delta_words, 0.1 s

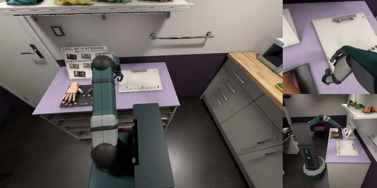R -237 713 708, -53 82 -22, 68 56 48, 16, tips 16 25 106, 17 68 106, 6 43 73. Base. Head -94 52. Camera 781, 0 78 62, 100 0 0

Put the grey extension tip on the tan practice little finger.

R right 4 down 4 near 7 tipaway 5 ccw 19 tipright 2 open 3t500498501i499503502m500500502
